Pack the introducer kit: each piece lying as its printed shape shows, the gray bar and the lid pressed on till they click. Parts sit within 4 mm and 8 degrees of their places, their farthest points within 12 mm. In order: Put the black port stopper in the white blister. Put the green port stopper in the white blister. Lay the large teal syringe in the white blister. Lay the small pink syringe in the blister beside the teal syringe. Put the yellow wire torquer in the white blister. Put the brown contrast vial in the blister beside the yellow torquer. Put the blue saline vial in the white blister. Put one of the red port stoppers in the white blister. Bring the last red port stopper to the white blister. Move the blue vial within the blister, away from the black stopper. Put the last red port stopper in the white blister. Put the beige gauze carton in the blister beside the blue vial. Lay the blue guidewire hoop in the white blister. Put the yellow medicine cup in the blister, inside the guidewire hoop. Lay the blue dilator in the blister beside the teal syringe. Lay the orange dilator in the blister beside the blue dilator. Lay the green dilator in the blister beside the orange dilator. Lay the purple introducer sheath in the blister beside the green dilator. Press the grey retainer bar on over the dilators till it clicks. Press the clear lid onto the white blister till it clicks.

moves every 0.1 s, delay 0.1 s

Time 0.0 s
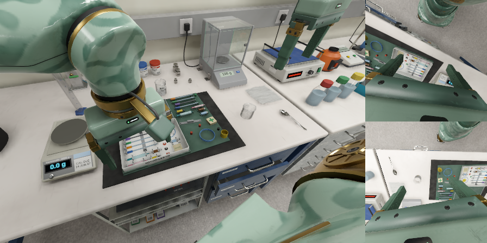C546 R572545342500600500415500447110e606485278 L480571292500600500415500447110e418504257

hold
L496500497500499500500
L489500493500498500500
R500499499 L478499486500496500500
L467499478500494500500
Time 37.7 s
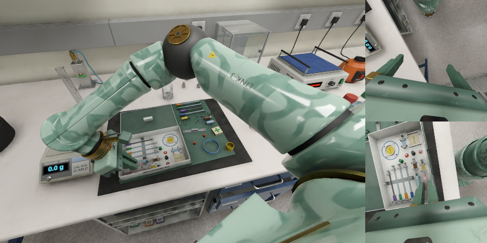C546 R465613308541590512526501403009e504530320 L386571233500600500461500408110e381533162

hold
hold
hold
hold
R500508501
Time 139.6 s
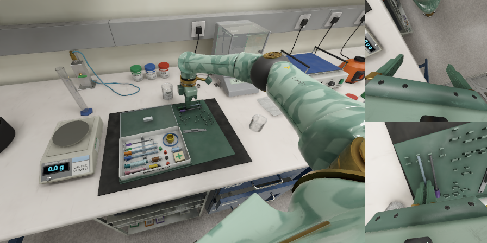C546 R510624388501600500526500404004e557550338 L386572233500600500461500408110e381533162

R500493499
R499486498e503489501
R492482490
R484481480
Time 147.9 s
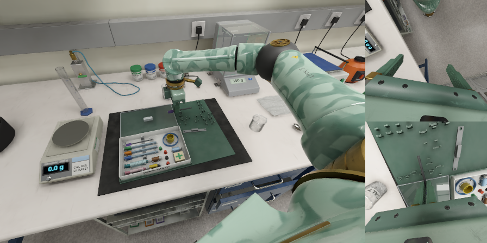C546 R492614367501600501526501404004e556542338 L386571233500600500461500408110e381533162

R459498464
R459499463
R460500464500500500500
R460500464
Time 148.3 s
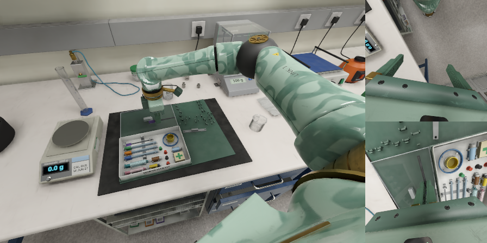C546 R474614351501600501526501404004e542541337 L386571233500600500461500408110e381533162

R461500465
R464500467
R473501475
R482503484
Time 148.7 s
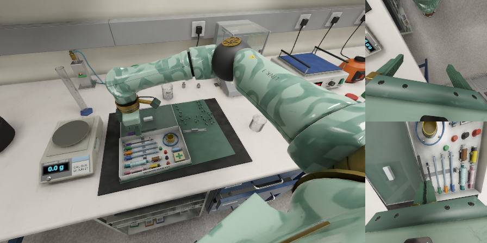C546 R459614338502600501526501404004e528541334 L386571233500600500461500408110e381533162

R492504493
R498504497
hold
R501501500
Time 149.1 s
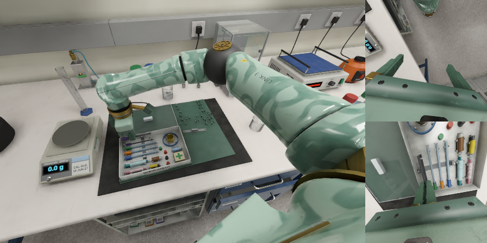C546 R457616336501600501526501404004e525542333 L386571233500600500461500408110e381533162

hold
hold
hold
R501507500
R501514500500501500500
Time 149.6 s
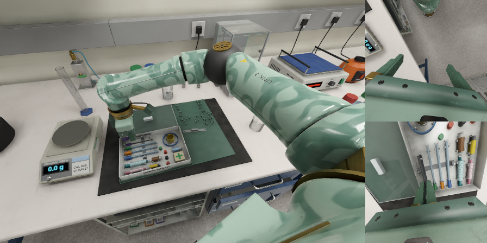C546 R457616336501600501526501404004e525543333 L386571233500600500461500408110e381533162

R501514500
R500509500e498502499
R500506500
R500504500
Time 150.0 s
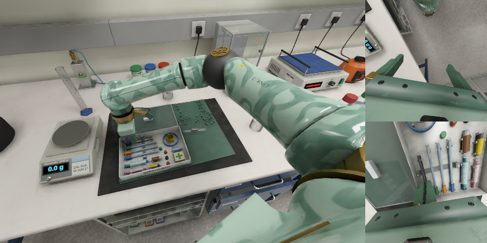C546 R457622336501600501525501403004e525545333 L386571232500600500461500408110e381533162

R500503499
R500502500
hold
hold
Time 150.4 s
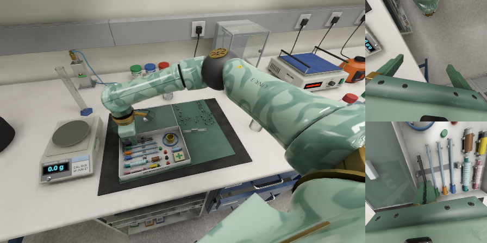C546 R457623337501600501526501403004e524546333 L386571233500600500461500408110e381533162

R501500500500500500510
R501500500500500500505
hold
hold
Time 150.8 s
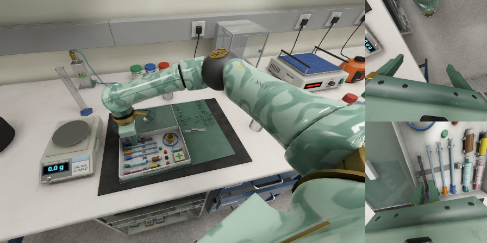C546 R457623337501600501526501403009e525546333 L386571233500600500461500408110e381533162

R500498499
R500492499
R501484500
R504479501
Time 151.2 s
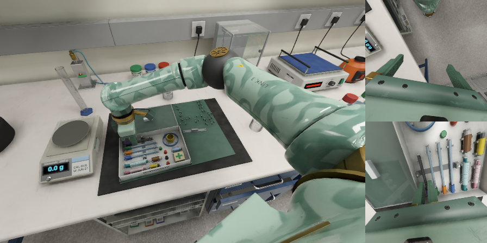C546 R457620337501600501526501403009e525544333 L386571233500600500461500408110e381533162

R510477502
R524482506500502500500
R538488511500503500509
R548493514500503500500
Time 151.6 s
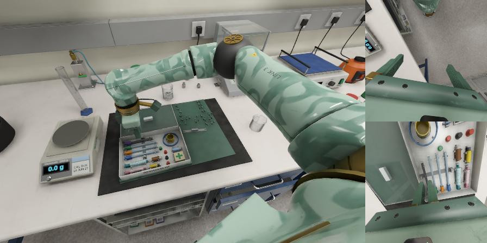C546 R467612339501600501523501403013e536538336 L386571233500600500461500408110e381533162

R552496514499504500500
R553498514499504499500
R554499514500504499500
R554501515500504499500
